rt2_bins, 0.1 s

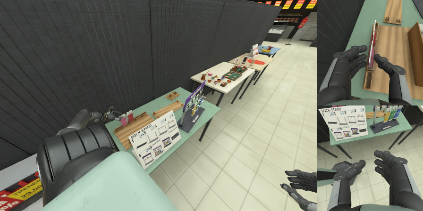R 472 -187 480, 31 65 -69, 94 -33 11, 21, tips 0 -20 145, 23 18 147, 0 18 146, -23 18 147. L 355 790 165, 77 7 -64, 2 -100 -8, 17, tips 0 18 145, 23 -16 146, 0 -17 146, -23 -16 147. Base. Head 44 41. Camera 114 60 892, 55 52 -66, 69 -72 0

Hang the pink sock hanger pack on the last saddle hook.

0 128 128 128 128 128 128 212 128 128 128 128 128 128 128 128 128 128 128 128 128 128 128 128 128 128 237 128 127 128 128 129 128 128 129 128 128 129 128 128 128 128 128 128
